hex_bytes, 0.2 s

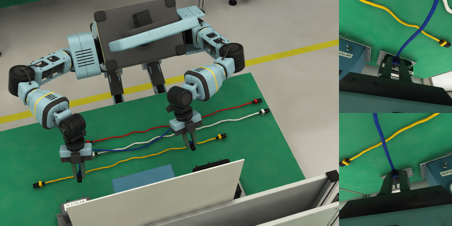R -312 1619 842, 4 88 -47, 100 0 10, 18. L 103 1599 967, 23 88 -41, 88 -1 47, 18. Base. Camera 1712, 1 82 57, 100 -1 0

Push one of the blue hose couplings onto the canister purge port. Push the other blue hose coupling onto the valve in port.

85D8228EE74E8046BCFF38957AD9758B77FF937FFF800800800
